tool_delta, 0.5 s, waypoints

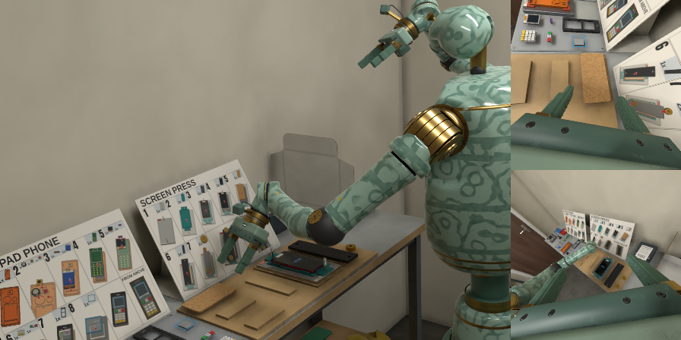R 292 298 1897, -80 56 -21, -14 17 98, 110. L -127 766 1662, -55 74 -38, -56 0 83, 79. Base. Camera 1705, -2 29 96, 100 8 0

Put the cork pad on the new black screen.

R500500500500500500500 L524503533520502477500 B500499500
